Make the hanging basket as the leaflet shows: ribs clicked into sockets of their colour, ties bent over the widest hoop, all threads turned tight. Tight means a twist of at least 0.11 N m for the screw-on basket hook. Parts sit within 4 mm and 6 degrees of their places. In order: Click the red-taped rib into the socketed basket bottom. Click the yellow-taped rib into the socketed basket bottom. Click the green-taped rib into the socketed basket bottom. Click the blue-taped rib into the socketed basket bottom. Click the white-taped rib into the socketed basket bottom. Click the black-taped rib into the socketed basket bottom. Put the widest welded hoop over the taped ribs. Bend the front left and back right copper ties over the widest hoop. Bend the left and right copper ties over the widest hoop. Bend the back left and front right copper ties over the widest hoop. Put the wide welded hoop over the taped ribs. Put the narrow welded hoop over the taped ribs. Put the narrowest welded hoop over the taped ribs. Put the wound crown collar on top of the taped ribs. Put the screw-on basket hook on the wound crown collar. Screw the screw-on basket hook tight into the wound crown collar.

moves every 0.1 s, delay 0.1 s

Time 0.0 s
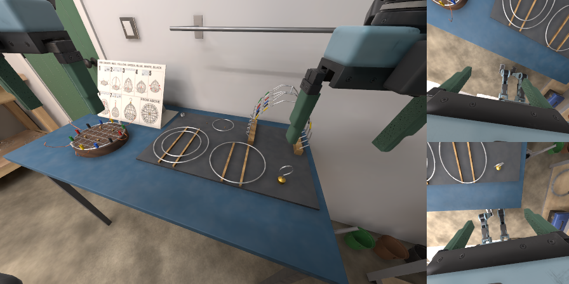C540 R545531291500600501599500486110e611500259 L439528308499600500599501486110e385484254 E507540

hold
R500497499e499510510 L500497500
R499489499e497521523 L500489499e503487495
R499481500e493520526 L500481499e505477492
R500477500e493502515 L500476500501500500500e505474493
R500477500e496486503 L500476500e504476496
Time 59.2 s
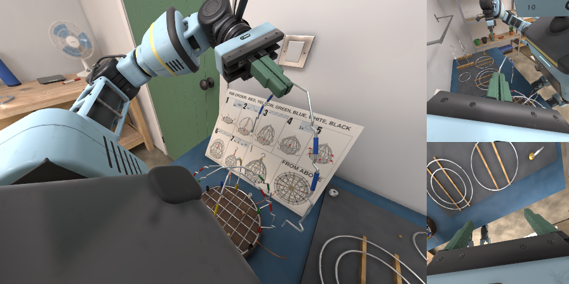C540 R604548196500600500557500418110e595528128 L527521306545536418412531465002e431531354 E554540

L464520497
L481533499
L493542501
L499543501
L500538501
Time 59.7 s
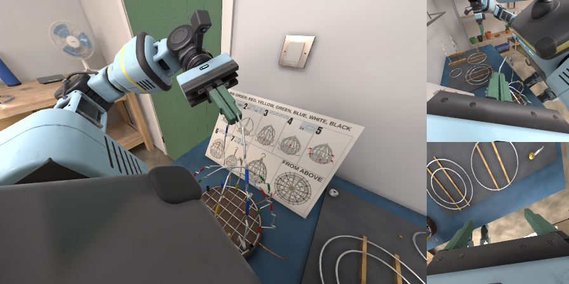C540 R604548196500600500557500418110e595528128 L511534305545536418411531465002e414539348 E554540

L500530500
L500517500
L500506500
hold
hold
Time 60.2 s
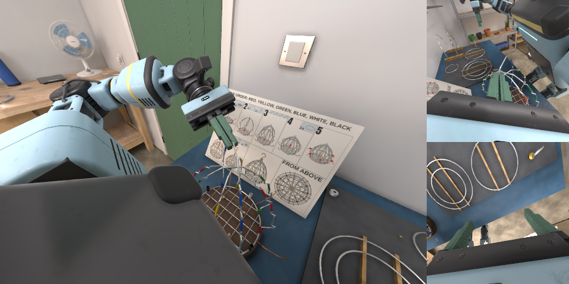C540 R604548196500600500557500418110e595528127 L511547305544536418411531466002e411541346 E554540

hold
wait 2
E491500
E468500
E435500
E405500
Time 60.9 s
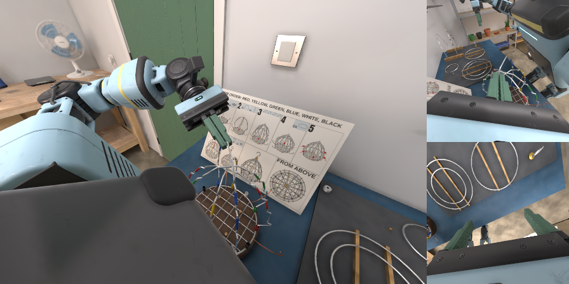C540 R606548203500600500563500422110e602528134 L506547305550536421414531460002e403541340 E550540

E389500
E393500
E418500
E452500
hold
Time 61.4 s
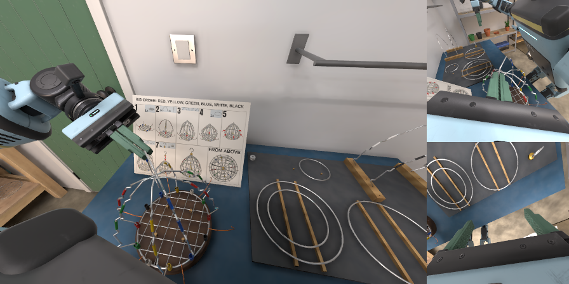C540 R606548258500600500593500463110e637528197 L469547298582536456445531422002e362541278 E521540

hold
hold
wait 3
L501503497
L501506495
L501509497
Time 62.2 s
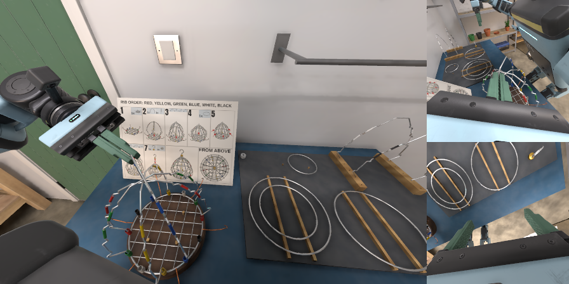C540 R605548263500600500595500467110e638528203 L466547296584536460448531420002e360541271 E518540

L500511499
L500513500
L500513500
L500513500
L500512500501500501500
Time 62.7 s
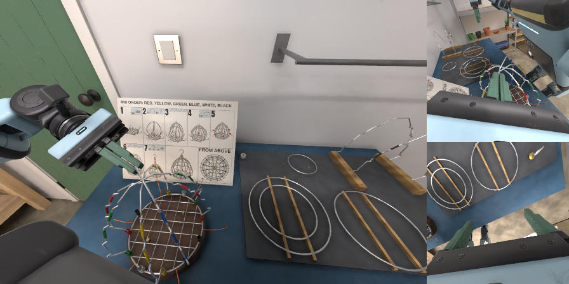C540 R605548263500600500595500467110e638528203 L467554295584536460448531420002e360543270 E518540

L500512501502500502500
L499512501502500502500
L500512500
L500511500501501503500
hold
